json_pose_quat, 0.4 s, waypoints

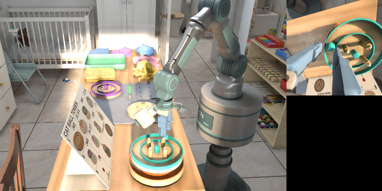R 535 221 127, 0 0 -100, 74 68 0, 36. Base. Camera 977 1077 823, -33 -82 -47, -93 37 1
{"arm": {"position": [0.535, 0.221, 0.127], "rotation": [0.000, -0.402, -0.916, 0.001], "gripper": 0.036}, "base": [0.000, 0.000, 0.000]}

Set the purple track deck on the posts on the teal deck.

{"arm": {"position": [0.553, 0.064, 0.145], "rotation": [0.000, -0.398, -0.917, -0.001]}}
